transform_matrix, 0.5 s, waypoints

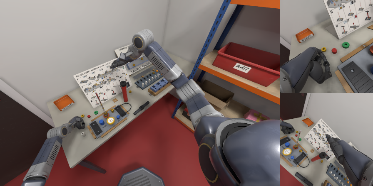R 604 -95 1128, 0 0 -100, 80 60 0, 28, tips 55 104 75, 26 141 101, 4 154 102, -18 145 97, -40 123 86. L 575 267 761, 9 -33 -94, -97 -25 0, 7, tips 18 -31 107, 19 -61 108, 7 -45 63, -10 -42 56, -22 -42 51. Base. Camera 110 -24 1499, 64 -21 -74, -31 -95 0
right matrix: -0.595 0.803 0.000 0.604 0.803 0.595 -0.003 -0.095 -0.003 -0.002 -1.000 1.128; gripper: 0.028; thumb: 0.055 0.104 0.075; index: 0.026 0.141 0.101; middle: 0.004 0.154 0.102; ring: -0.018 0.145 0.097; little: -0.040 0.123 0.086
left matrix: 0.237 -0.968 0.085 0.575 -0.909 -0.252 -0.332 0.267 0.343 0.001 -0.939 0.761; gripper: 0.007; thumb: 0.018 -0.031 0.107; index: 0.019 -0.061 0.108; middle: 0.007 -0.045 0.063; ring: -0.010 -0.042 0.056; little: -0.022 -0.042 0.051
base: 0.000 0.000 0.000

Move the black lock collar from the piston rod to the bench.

right matrix: -0.595 0.803 0.000 0.604 0.803 0.595 -0.002 -0.095 -0.002 -0.001 -1.000 1.128; gripper: 0.041; thumb: 0.076 0.070 0.095; index: 0.025 0.127 0.112; middle: 0.005 0.141 0.112; ring: -0.017 0.116 0.113; little: -0.039 0.113 0.093
left matrix: 0.237 -0.967 0.087 0.575 -0.909 -0.253 -0.331 0.267 0.342 -0.001 -0.940 0.758; gripper: 0.000; thumb: 0.018 -0.039 0.102; index: 0.020 -0.050 0.103; middle: 0.007 -0.045 0.062; ring: -0.011 -0.042 0.057; little: -0.021 -0.041 0.051
